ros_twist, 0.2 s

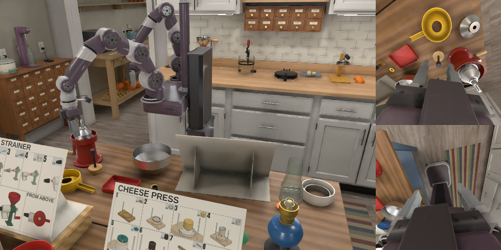R 282 -36 1107, 0 0 -100, 0 -100 0, 94. L 285 570 1031, 0 -1 -100, 81 -58 1, 47. Base. Camera -609 1532 1588, 31 -86 -40, -94 -33 -1

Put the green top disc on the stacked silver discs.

right_twist: {linear: {x: -0.002, y: -0.001, z: 0.000}, angular: {x: 0.00, y: 0.00, z: 0.00}}
right_gripper: {position: 0.094}
left_twist: {linear: {x: -0.138, y: 0.140, z: -0.113}, angular: {x: -0.01, y: 0.00, z: 0.45}}
left_gripper: {position: 0.047}
cmd_vel: {linear: {x: 0.000, y: 0.000}, angular: {z: 0.00}}
